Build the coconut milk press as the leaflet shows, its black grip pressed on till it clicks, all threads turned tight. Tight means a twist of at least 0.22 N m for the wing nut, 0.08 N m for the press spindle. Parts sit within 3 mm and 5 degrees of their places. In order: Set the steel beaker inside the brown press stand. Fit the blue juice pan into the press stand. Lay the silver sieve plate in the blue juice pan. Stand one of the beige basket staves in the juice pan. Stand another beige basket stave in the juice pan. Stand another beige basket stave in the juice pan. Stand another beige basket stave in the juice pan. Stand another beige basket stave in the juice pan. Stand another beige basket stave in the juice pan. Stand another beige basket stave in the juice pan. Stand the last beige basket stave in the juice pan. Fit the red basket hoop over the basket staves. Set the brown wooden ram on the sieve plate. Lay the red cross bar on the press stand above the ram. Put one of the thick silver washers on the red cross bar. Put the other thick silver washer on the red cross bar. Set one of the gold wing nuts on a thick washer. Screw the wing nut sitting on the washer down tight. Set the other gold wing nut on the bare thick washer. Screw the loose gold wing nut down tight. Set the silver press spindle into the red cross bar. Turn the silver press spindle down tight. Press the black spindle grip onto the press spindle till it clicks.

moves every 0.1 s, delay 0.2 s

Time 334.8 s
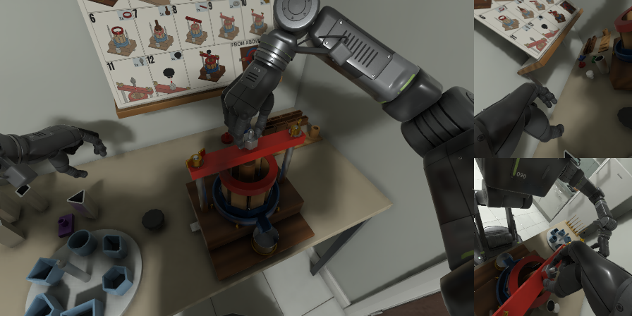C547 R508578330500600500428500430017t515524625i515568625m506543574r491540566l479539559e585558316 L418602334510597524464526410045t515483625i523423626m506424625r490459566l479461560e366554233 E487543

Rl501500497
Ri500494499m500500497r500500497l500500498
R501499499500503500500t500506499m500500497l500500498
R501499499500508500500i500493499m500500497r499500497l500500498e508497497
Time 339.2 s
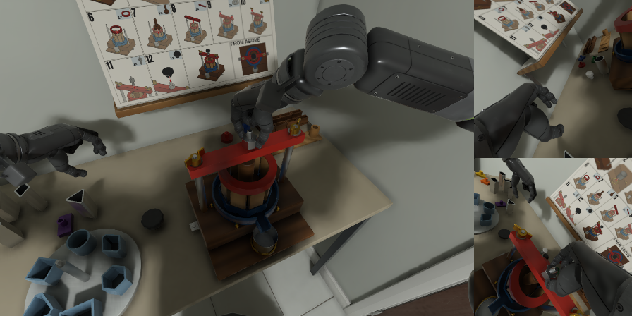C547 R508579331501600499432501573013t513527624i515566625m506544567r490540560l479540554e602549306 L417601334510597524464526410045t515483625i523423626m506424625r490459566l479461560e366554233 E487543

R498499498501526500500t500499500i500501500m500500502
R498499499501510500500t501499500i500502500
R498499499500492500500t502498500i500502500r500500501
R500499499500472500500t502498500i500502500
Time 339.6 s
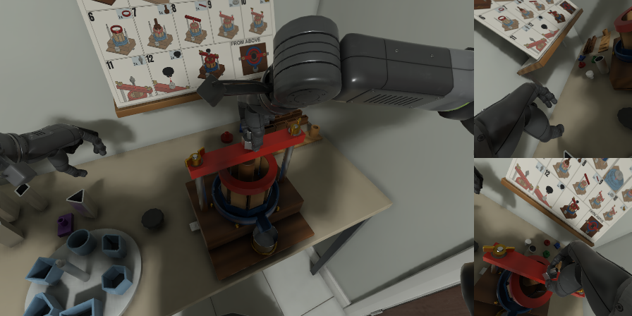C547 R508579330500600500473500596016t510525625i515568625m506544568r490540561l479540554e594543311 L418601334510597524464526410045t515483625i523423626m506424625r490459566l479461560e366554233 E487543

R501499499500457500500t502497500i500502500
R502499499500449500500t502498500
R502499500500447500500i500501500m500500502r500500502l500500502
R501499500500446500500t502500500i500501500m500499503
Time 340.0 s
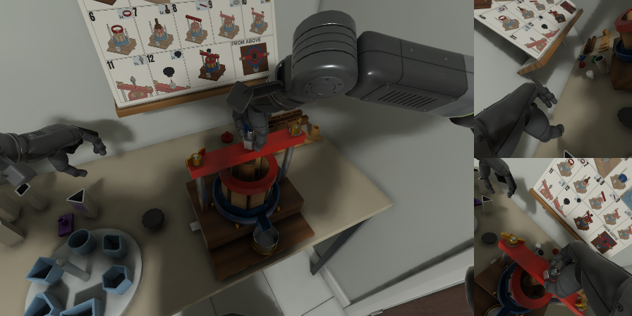C547 R508579330501600499437501578020t512522625i515570625m506544568r490540561l479540555e599546308 L418601334510597524464526410045t515483625i523423626m506424625r490459566l479461560e366554233 E487543

R501499500500446501500i500501500m500499503r500500503e497510502
R500499499500444501500m500500502l500500502
R500499499500444501500m500500502r500500502
R500500499500443500500m500500502
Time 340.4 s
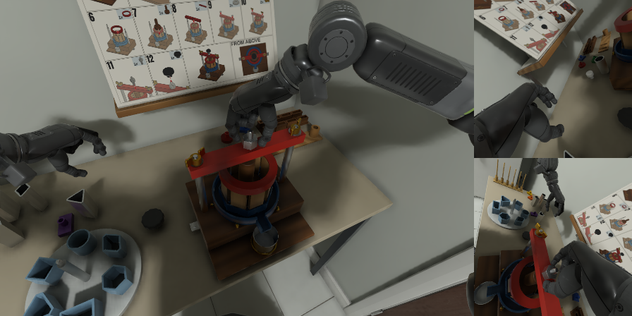C547 R508579330501600499401501517021t514521625i515571625m506543571r490540564l478540557e603552306 L418601334510597524464526410045t515483625i523423626m506424625r490459566l479461560e366554233 E487543

R500499499500446501500t501505500i500496500m500501502r500500501l501499502
R500499499500456501500t500506500i500495500m500501502
R501499499500470500500t500506500i500495500e476499511
R501499499501485500500t500502500i500499500
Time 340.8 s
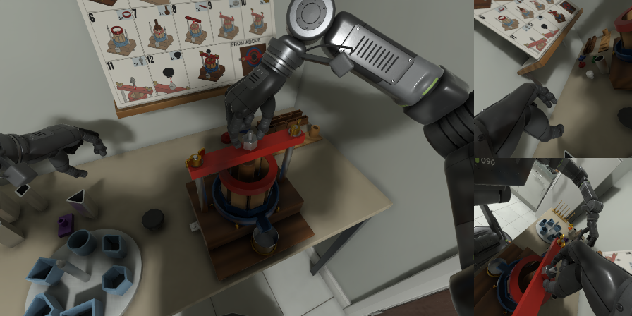C547 R508579330500600499416500445018t515523625i515570625m507543573r490540565l479539559e592556313 L418602334510597524464526410045t515483625i523423626m506424625r490459566l479461560e366554233 E487543

Rt501505499i501495499m500500499r500500499l500500499
Rt501505498m500500497r500500497l500500497
Rt501507498i501493498
Rm500500497r500500497
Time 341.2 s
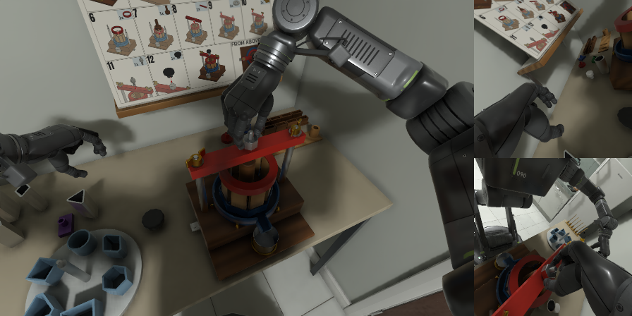C547 R508579330500600500428500430015t515526625i515567625m507543574r491540565l479539559e586556315 L418601334510597524464526410045t515483625i523423626m506424625r490459566l479461560e366554232 E487543

R502499498500502500500m500500497r500500497l500500498
R502498498500505500500i501493499m500500497l500501498
R502499499500518500500t501507499m500500497r499501498l500501498
R501499499500534499500t502509498i501492498m500500497r499501498l500501498
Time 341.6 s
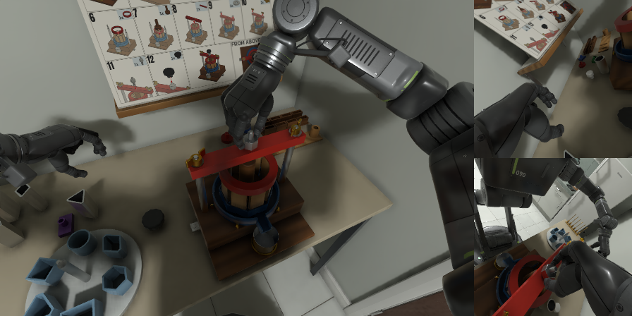C547 R508579330500600500427500431014t514526624i515567625m507544570r491540561l479539556e586556315 L418601334510597524464526410045t515483625i523423626m506424625r490459566l479461560e366554232 E487543

R502499499500547500500t502510498i501491498m500500497r500501498l500501498e535494482
R502499498501554500500t503511498i501490498m500500497r500501497l500501498
R501499498501556501500t503513497i501490497m500500497l500501498
R500499498500556501500i502488497m500501498l500501498
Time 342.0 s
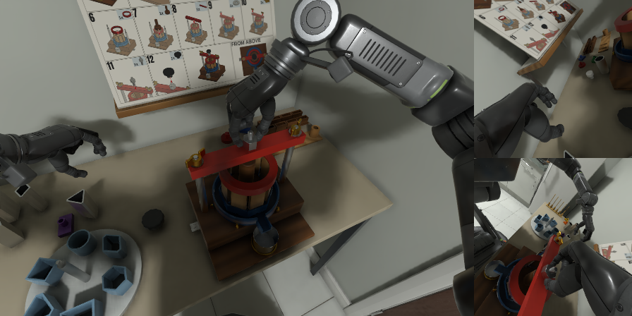C547 R508579330501600500404501472013t513526624i515566625m507544566r490541559l478541553e594555311 L418601334510597524464526410045t515483625i523423626m506424625r490459566l479461560e366554232 E487543

R500499498500555501500t504513497m500501498r500501499
R499499497500554500500i502489497
R499499497501555500500t505513497r500501499
R498499497501556500500e480479512
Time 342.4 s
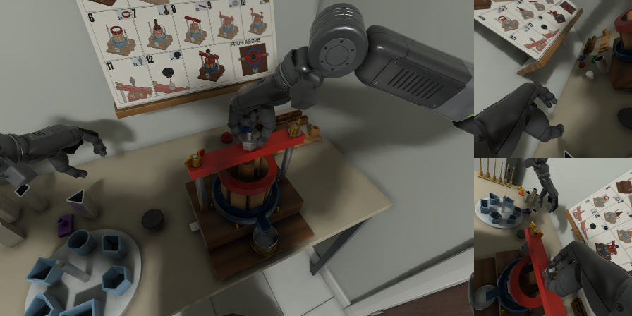C547 R508580331501600499410501544013t513527624i515565625m507545563r490542557l478542551e604551305 L417601334510597524464526410045t515483625i523423626m506424625r490459566l479461560e366554232 E487543

R498499498501551501500t503506499i501494499
R497499498501540501500t501500500i501500500
R497499498501524500500t500499500i500501500
R498499499501509500500t501499500i500502500
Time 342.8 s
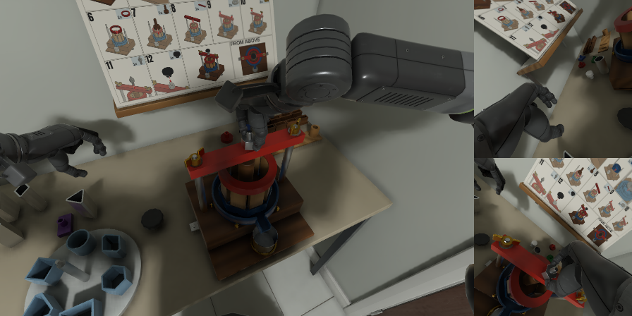C547 R508579330500600499460501592014t512526624i515566625m507545563r490542556l478542551e598544308 L418601334510597524464526410045t515483625i523423626m506424625r490459566l479461560e366554233 E487543

R499499499500490500500t502498500i500502500r500500501
R500498499500471500500t502498500i500502500
R501499499500456500500t502497500i500503500
R502499499500449501500
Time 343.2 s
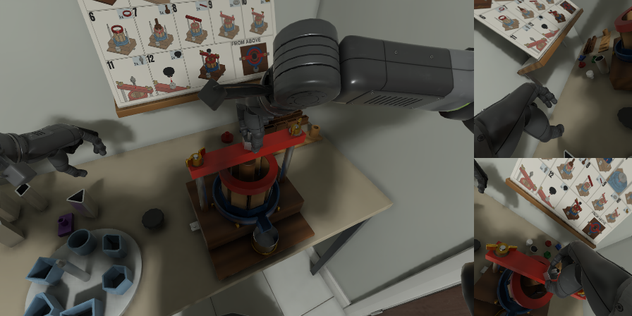C547 R508579330501600500464501593018t511523624i515568625m507545563r490542557l478542551e595542310 L418601334510597524464526410045t515483625i523423626m506424625r490459566l479461560e366554233 E487543

R502499500500446501500t502499500m500499504r500499502l500499503e519514488
R501498500500446501500i500501500m500498507
R500498500500445501500t502501500m500498508r500498506l501498506
R500499500500445501500m499500506l500499503
